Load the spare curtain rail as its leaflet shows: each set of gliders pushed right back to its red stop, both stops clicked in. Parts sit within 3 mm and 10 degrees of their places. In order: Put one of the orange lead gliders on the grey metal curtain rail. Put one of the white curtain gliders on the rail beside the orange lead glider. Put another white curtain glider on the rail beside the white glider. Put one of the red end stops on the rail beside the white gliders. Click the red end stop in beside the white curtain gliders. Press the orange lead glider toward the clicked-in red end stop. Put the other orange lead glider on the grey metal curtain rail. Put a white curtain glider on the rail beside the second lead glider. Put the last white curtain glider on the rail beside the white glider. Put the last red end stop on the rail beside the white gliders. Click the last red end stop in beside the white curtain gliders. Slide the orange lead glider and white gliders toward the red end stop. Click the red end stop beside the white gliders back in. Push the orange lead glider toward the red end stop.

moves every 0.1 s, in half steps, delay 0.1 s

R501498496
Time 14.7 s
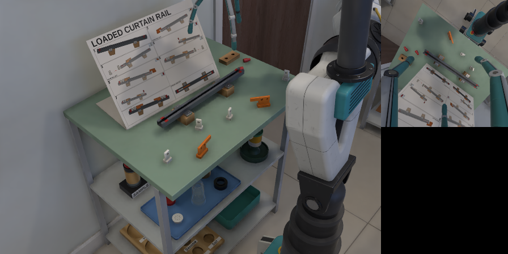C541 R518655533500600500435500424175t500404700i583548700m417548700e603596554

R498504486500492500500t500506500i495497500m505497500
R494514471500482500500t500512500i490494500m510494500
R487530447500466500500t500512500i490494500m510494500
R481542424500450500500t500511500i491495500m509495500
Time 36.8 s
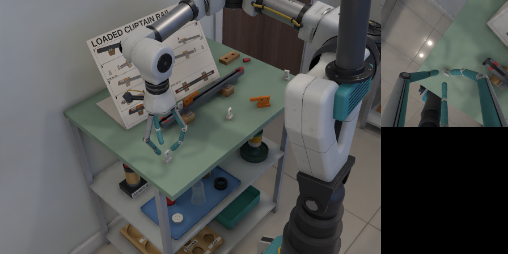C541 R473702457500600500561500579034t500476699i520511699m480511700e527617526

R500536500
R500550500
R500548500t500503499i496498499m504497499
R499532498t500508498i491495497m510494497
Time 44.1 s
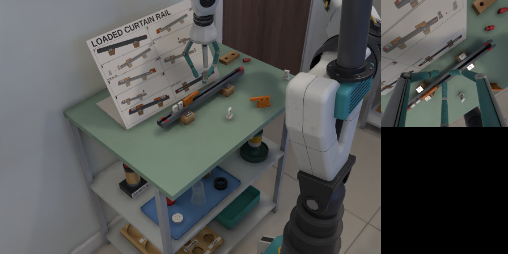C541 R506693534497600506585506448030t500478699i519510700m482511700e593613559

R564498580503602510500e590514504
R566498579503602510500e587516500
R566498579503600510500e584514497
R566498579503600512500
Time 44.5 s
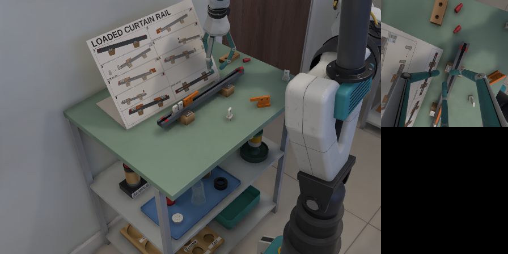C541 R516694548496599509543510410030t500478699i519510700m482511700e607615559

R564502580501600512500
R564506582501600512500
R564510582502600514500
R566516581502600514500
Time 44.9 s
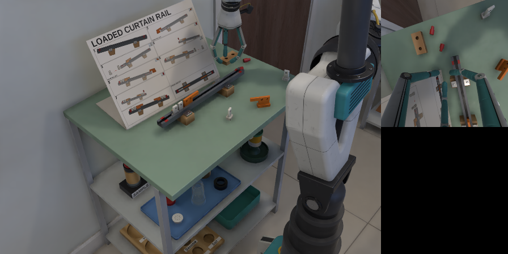C541 R526694561495599512488511401030t500478699i519510700m482511700e620618557

R566520581500600515500e568524485
R566524579500600516500e566520484
R564526580500598516500
R563524576500596516500
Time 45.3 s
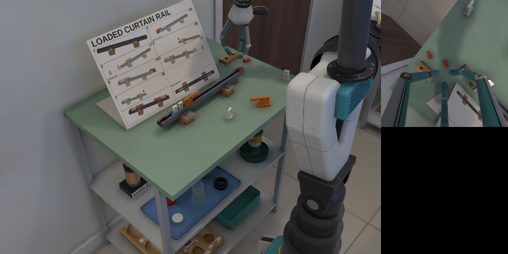C541 R537698575495599515436508423030t500478699i519510700m482511700e631622555

R557524571500588515500
R546528554499570513500
R531532537500548508500
R517524518
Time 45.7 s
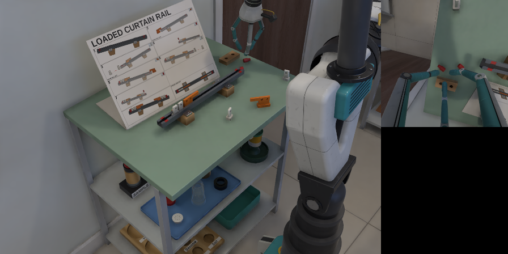C541 R546703586494598517408501461030t500478699i519510700m482511700e637625553

hold
hold
hold
hold
